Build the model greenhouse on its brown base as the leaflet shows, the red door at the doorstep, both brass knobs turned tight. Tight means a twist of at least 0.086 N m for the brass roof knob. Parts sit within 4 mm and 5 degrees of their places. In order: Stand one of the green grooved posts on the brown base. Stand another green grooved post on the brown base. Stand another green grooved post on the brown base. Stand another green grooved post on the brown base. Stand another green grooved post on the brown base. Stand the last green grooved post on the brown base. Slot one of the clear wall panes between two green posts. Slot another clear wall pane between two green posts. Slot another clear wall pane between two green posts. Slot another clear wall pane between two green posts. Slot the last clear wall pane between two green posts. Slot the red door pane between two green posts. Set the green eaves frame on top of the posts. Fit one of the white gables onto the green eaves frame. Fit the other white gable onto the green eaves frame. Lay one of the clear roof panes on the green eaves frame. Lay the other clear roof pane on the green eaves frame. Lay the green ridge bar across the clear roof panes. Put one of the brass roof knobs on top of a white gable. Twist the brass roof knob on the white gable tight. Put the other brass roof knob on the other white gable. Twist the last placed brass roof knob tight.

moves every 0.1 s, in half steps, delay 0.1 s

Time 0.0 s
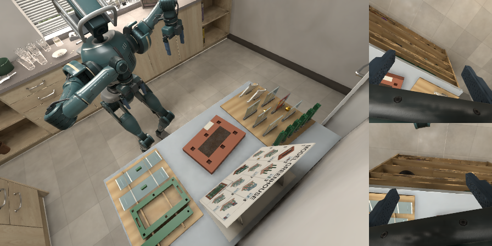C554 R414655402501600499558500582110e363613349 L468629468500600501558499582110e467586542

hold
R500494500 L500494500
R500482500e500482500 L500482500e500482500
R500466500e500464500 L500464500e500464500
R500452500e500452500 L500452500e500452500
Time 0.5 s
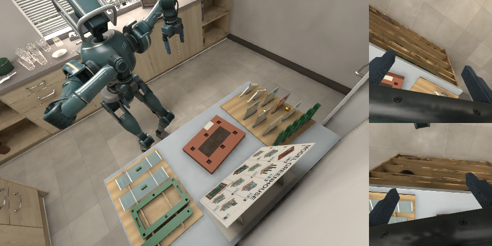C554 R415651402501600499558500582110e363609349 L468625468500600501558499582110e467582542

R500446500e500452500 L500446500e500452498
R500448500e500454500 L500448500e500454498
R500452500e500454500 L500452500e500454500
R500460500e500458500 L500462500e500456502
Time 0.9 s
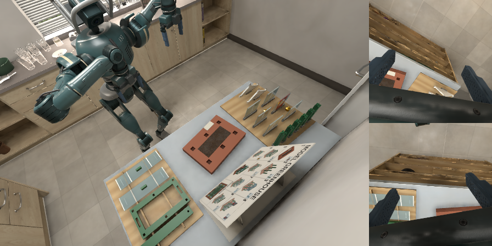C554 R414641402501600499558500582110e363601349 L468615468500600501558499582110e467575542

R500472500e500464498 L500472500e502462502
hold
hold
hold
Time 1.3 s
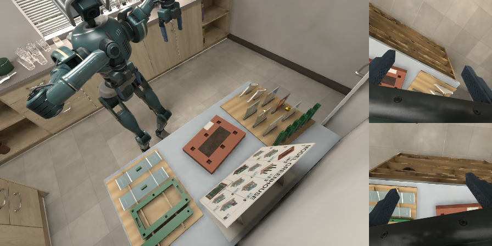C554 R414637402501600499558500582110e363594349 L468611468500600501558499582110e467568542

hold
hold
hold
B502502497
B504506491
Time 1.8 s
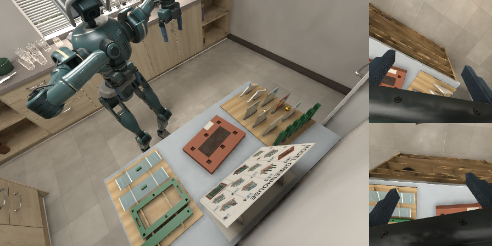C554 R414637402501600499558500582110e363594349 L468611468500600501558499582110e467568542

B507511485
B510516479
B514520473
B516523468
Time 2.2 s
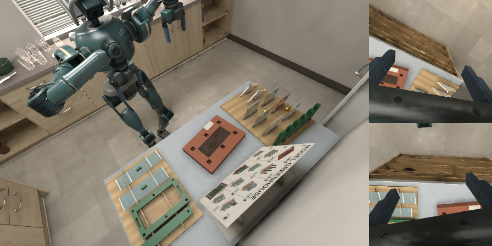C554 R416636402501600499562500579110e362594351 L473611465500600501562499579110e474568540

B518526463
B521529459
B523532455
B525534451
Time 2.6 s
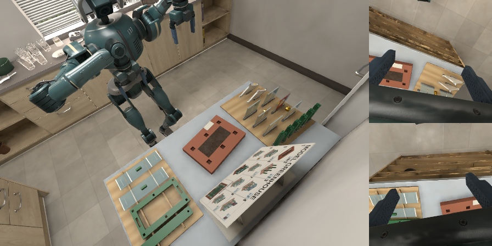C554 R422636401501600499571500570110e362594358 L486611456500600501571499570110e498568529

B526535449
B527537447
B527538447
B527538446
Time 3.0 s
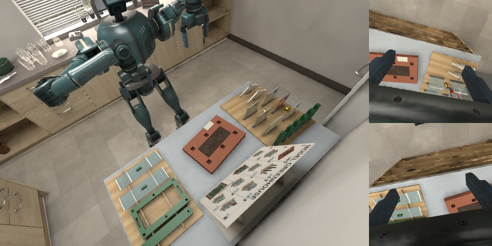C554 R428637399501600499581500558110e362594365 L500611444500600501581499559110e523568514

B528538445
B528537446
B526536449
B525534451
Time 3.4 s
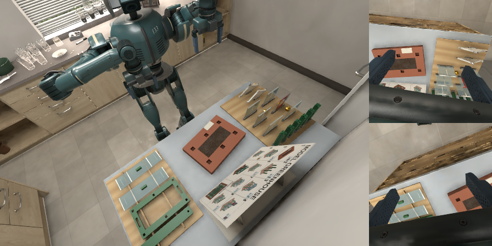C554 R434637395500600499589500545110e363594372 L512611428500600501589499545110e545568494

B523533453
B521530457
B519528462
B517524467
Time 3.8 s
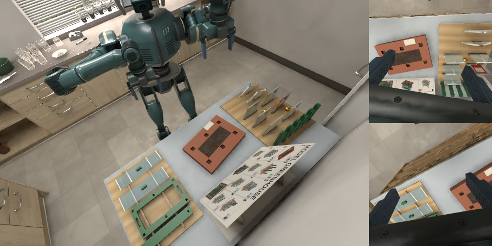C554 R438637392500600499594500533110e365594378 L520611415501600501594499533110e561568476

B515520471
B512516476
B509513482
B505509488
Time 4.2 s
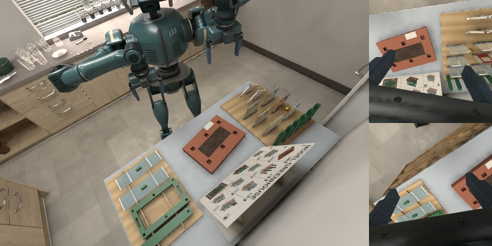C554 R440637389500600499596500526110e366594381 L523611406501600501596499526110e569568464

hold
hold
hold
hold
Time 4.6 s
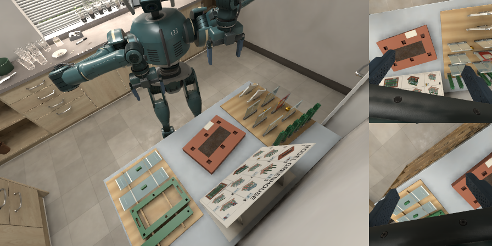C554 R440636390500600499597500525110e367594382 L523611406501600500597499526110e570568463

hold
hold
L503502492498500500500
L510504477496498502500
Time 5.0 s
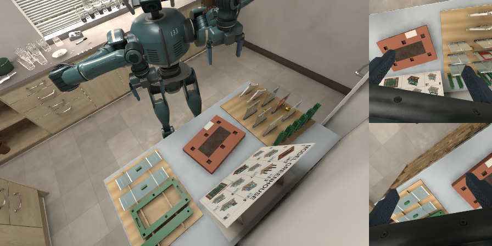C554 R440636390500600499597500526110e367594382 L524611405501600500597499526110e570568463

L520510460492498505500e511522485
L533514445490496505500e516536478
L544522432486492505500e518544474
L557530421484490503500e518550474
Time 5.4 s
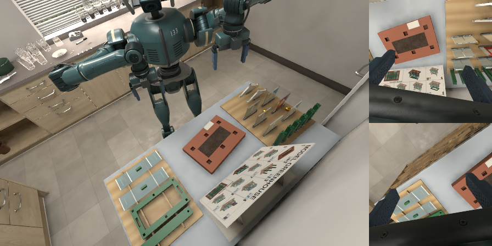C554 R440637390500600499597500526110e367594382 L530614394497600493596505529110e573574459

L573538417484488501500e518556476
L589548420486484499500e518560478
L602558426488480499500e518564482
L613568438489478495500e519568490
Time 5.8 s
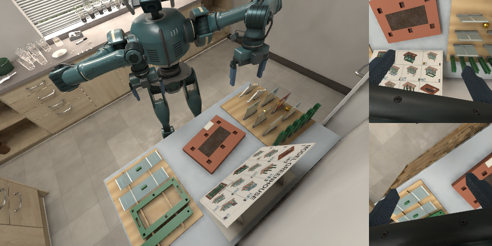C554 R440636389500600499597500525110e367594382 L547623378498599483592509538110e577586454

L618576451491478493500e515564493
L618576467495480490500e514560501
L611574482499480488500e510552503
L598564495501482488500e509544507
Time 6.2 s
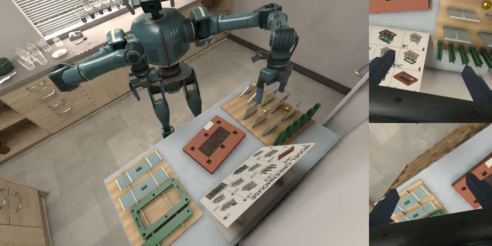C554 R440636389500600499597500526110e367594382 L568637370505598480587506550110e579597454

L579554503501486490500e507534505
L559540507501490492500e507528509
L535524505
L512508503500498498500
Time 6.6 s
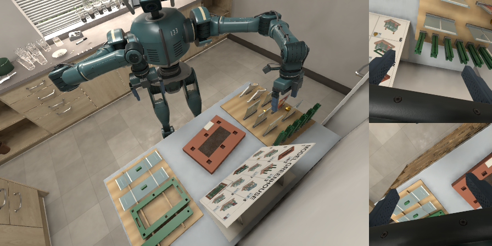C554 R440636389500600499597500526110e367594382 L583647371513598482582500557110e581604455

hold
hold
hold
R485500493500504500460 L509516491500500500460
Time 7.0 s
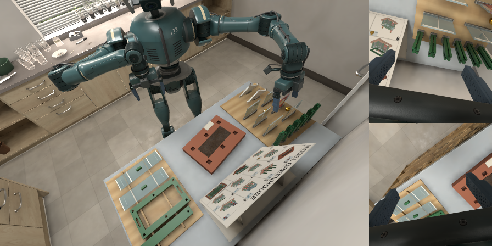C554 R440637390500600499597500526110e366594382 L584648371513597482582499558110e581605455

R464502483500508500460 L520534480500500500460
R439504469500512500460 L533560469500500500460
R418506459500516500460 L543578460500500500460
R401508455500520500460 L544582458500500500460
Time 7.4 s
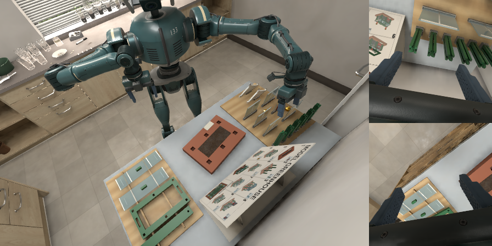C554 R431637385500600499598500519087e359596385 L589657366513598482582500558085e580607452

R393508449500524500460 L543574462500500500460
R391506448500524500467e420518570 L532556471500500500462
R395506451500522500500 L520536480
R406506456500520500500 L511518489498500498500
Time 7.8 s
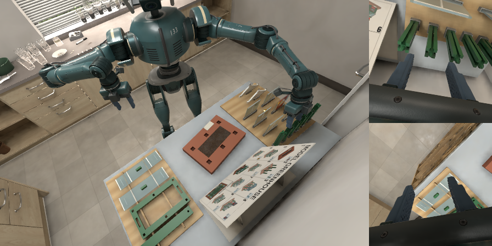C554 R409639375501600499600499503051e342601398 L597670359513598483582500558049e575613443

R422506463500516502500
R445504473498512502500
R464502481498508500500
R483500491
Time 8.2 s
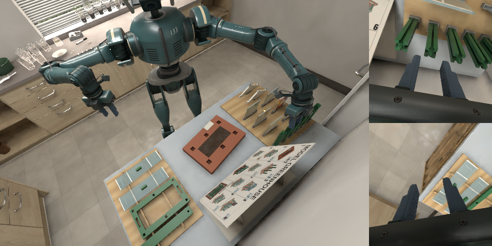C554 R393640368500600499600500491041e332604408 L598672358513597482582499558034e575614442

hold
R500500500
hold
L500502500
L498514500
L496528498
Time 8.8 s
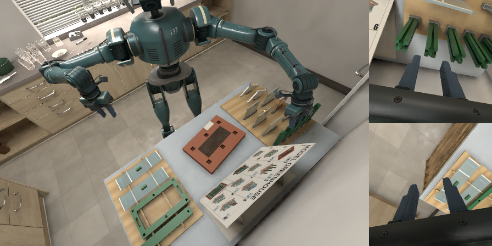C554 R392640367500600499600500491041e332604409 L598672358513597482582499558034e575614442

L496540498500502500500
L498548498
L502550500
L502546500e494512497
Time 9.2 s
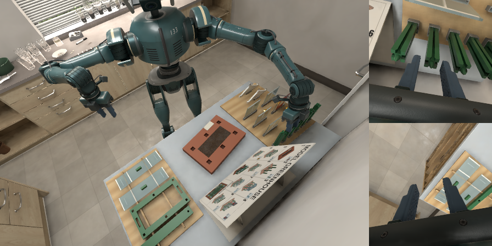C554 R392640367500600499600500491041e332604409 L597681358513597482582500557034e573619441

L500536500
L498526500500500500466
L500516500
hold
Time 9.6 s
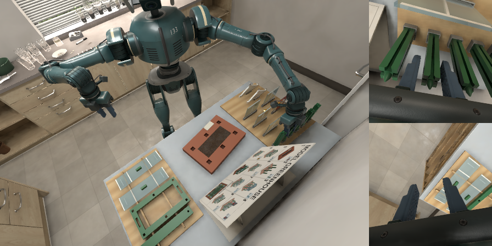C554 R393640367500600499600500491041e332604409 L597688358513598482582500557029e573620440

L500502500
hold
hold
L500482500
L500460500
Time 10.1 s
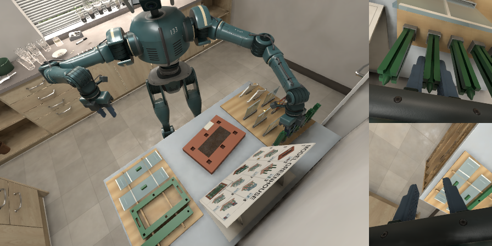C554 R392640367500600499600500491041e332604409 L597688358513597482582500557019e573620440

L500430498
L496412500
L492402501
L488402503
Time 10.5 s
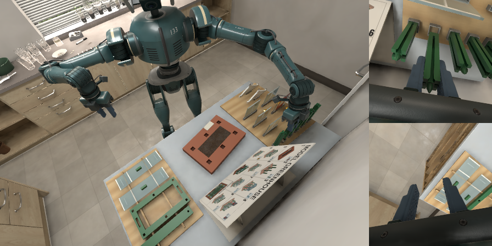C554 R393640367500600499600500491041e332604409 L597676358513597482582500557019e574615441

Re500502500 L476402502500498500500e505456506
L464410503e504460504
L448434507500498500500e505472506
L434466508e505484508
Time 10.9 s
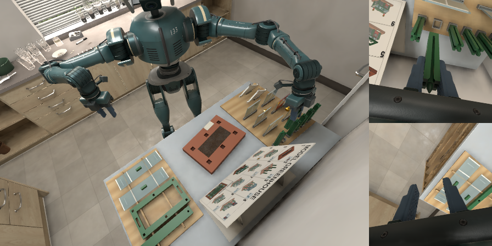C554 R393640367500600499600500491041e332603409 L591653359514597482581499558019e576606444

L414500502502496500500
L395516493500494502500
L384530484500494502500
L381532475500494500500
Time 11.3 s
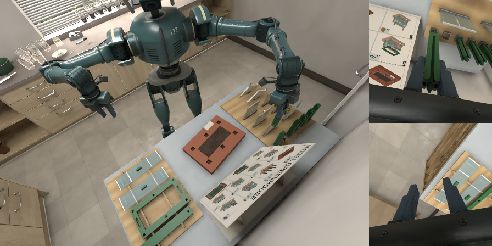C554 R393640367500600499600500491041e332604409 L572653359514597482580500561019e575607442

L382534466500492500500e465508447
L384532462500492500500e456506440
L386532458500494500500e448508434
L390532456500494500500e440510433
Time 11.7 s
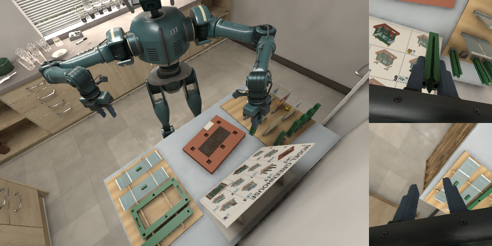C554 R393640367500600499600500491041e332604409 L547660352515597483576499565019e566609429

L389532454500494502500
L389532450500494500500
L389532450498492500500
L393532451498492500500
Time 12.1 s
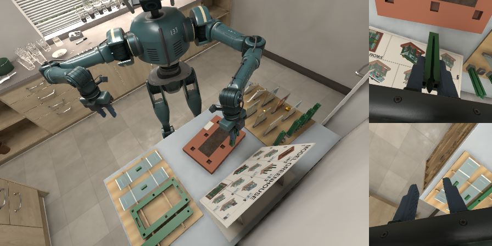C554 R393640367500600499600500491041e332604409 L524667342516597484573499568019e549612415

L404528457
L422522463500496500500e419508467
L445516473e436502476
L464510481498498500500
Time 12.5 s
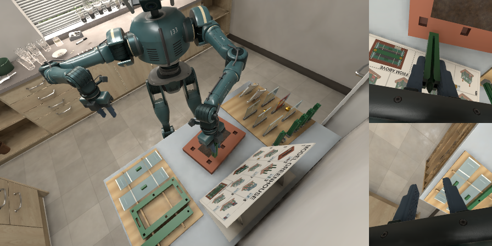C554 R393640367500600499600500491041e332604409 L505673333516598485570499571019e531614407

R500500500 L483506491
L494502497
hold
hold
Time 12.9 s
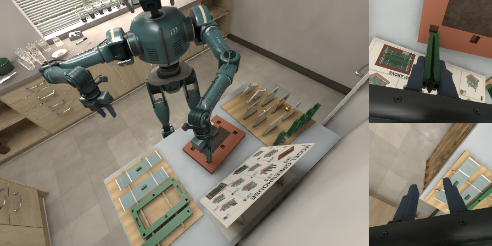C554 R393640367500600499600500491041e332604409 L502674332516597484570500572019e529615406

L500516502
L498532502502500502500
L498540500
L498538500
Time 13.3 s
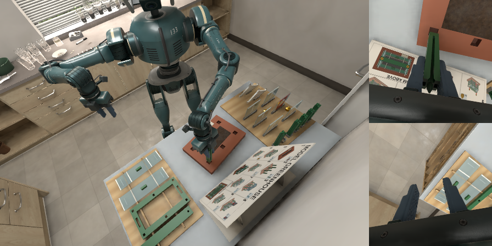C554 R393640367500600499600500491041e332604409 L501679332515598485570500572019e528618406

L500532500
L500528500
L500524500
L500522500
